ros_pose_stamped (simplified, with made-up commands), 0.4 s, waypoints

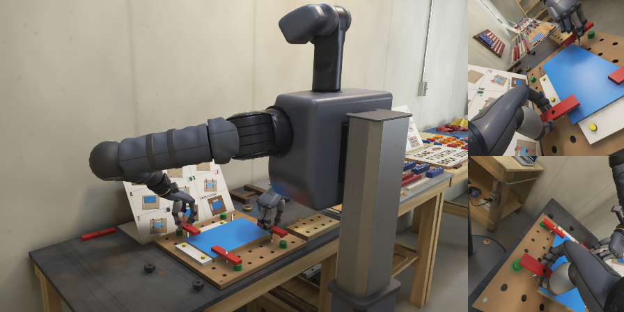R 274 -27 56, 0 2 -100, -11 99 2, 19, tips 15 30 124, 24 64 125, 6 65 125, -10 43 56, -22 42 51. L 463 198 53, -3 -1 -100, -12 99 -1, 19, tips 15 -29 124, 24 -63 126, 7 -63 125, -10 -43 56, -22 -42 51. Base. Camera -647 763 628, 79 -55 -26, -57 -82 0
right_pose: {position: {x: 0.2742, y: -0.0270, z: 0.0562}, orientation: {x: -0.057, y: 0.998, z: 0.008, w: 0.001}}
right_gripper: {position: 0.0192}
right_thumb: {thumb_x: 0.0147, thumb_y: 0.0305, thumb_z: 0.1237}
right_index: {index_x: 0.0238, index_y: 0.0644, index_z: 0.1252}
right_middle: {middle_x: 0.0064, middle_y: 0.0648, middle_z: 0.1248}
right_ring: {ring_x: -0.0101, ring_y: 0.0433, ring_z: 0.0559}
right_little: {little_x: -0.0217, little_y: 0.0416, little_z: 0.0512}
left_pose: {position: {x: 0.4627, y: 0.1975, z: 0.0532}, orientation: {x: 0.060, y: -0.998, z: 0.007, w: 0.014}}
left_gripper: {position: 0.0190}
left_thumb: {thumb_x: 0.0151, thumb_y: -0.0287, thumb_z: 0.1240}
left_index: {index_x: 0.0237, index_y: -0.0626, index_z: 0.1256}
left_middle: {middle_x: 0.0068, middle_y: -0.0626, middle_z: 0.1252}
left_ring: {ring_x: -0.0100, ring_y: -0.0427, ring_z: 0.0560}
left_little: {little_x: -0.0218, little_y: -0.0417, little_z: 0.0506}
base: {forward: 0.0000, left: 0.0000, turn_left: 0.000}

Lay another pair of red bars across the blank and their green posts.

right_pose: {position: {x: 0.2742, y: -0.0275, z: 0.0454}, orientation: {x: -0.057, y: 0.998, z: 0.013, w: 0.002}}
right_gripper: {position: 0.0042}
right_thumb: {thumb_x: 0.0160, thumb_y: 0.0450, thumb_z: 0.1193}
right_index: {index_x: 0.0227, index_y: 0.0560, index_z: 0.1229}
right_middle: {middle_x: 0.0056, middle_y: 0.0584, middle_z: 0.1225}
right_ring: {ring_x: -0.0102, ring_y: 0.0436, ring_z: 0.0556}
right_little: {little_x: -0.0210, little_y: 0.0407, little_z: 0.0520}
left_pose: {position: {x: 0.4627, y: 0.1970, z: 0.0392}, orientation: {x: 0.060, y: -0.998, z: 0.011, w: 0.020}}
left_gripper: {position: 0.0041}
left_thumb: {thumb_x: 0.0163, thumb_y: -0.0455, thumb_z: 0.1192}
left_index: {index_x: 0.0225, index_y: -0.0545, index_z: 0.1232}
left_middle: {middle_x: 0.0062, middle_y: -0.0544, middle_z: 0.1221}
left_ring: {ring_x: -0.0105, ring_y: -0.0422, ring_z: 0.0566}
left_little: {little_x: -0.0214, little_y: -0.0417, little_z: 0.0505}
base: {forward: 0.0002, left: 0.0000, turn_left: 0.000}
